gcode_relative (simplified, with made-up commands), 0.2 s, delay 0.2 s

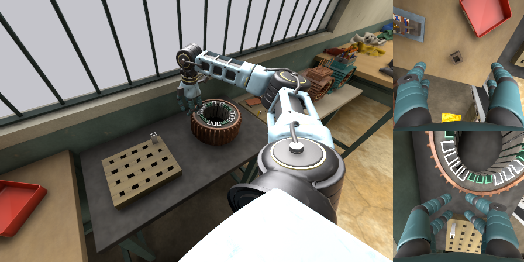R 487 -453 155, 5 -1 -100, -99 15 -5, 23, tips 18 -19 131, 19 20 131, -19 20 131, -19 -19 131. L 511 294 287, 0 0 -100, 0 -100 0, 112, tips 19 66 131, 19 -66 131, -19 -66 131, -19 66 131. Base. Head -49 46. Camera 106 -61 592, 45 -52 -72, -75 -66 0

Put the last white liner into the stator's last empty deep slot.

T1 G91 G1 X16.3 Y52.0 Z-0.4 A-0.1 B0.7 C-2.1 S23.1
